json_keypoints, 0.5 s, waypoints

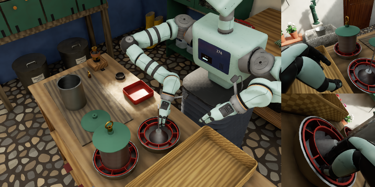R 443 22 31, 11 5 -99, 90 42 12, 4, tips 12 31 104, 17 47 105, 4 48 105. L 441 240 257, -1 -58 -82, -100 1 0, 23, tips 12 -14 105, 13 -64 105, 5 -36 62. Base. Camera 976 597 936, -43 -60 -67, -78 62 -5
{"right": {"points": [429.3, 16.4, 150.0, 431.8, 17.1, 29.4, 453.6, 27.1, 32.3], "thumb": [12.4, 31.1, 104.3], "index": [16.8, 47.3, 105.0], "middle": [3.7, 48.4, 105.3]}, "left": {"points": [441.7, 309.1, 355.2, 419.3, 240.3, 257.1, 462.8, 240.0, 257.0], "thumb": [12.5, -14.3, 104.5], "index": [12.6, -64.2, 105.4], "middle": [5.4, -36.4, 62.4]}, "base": [0.0, 0.0, 0.000]}

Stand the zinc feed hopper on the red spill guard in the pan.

{"right": {"points": [435.3, 18.9, 150.7, 428.9, 16.3, 29.9, 457.0, 29.4, 32.1], "thumb": [12.3, 27.8, 104.3], "index": [16.8, 50.5, 105.0], "middle": [3.7, 51.7, 105.2]}, "left": {"points": [441.7, 309.1, 355.4, 419.5, 240.3, 257.1, 462.7, 240.0, 257.1], "thumb": [12.3, -14.3, 104.8], "index": [12.6, -64.4, 105.4], "middle": [5.4, -36.5, 62.6]}, "base": [0.2, 0.1, 0.000]}
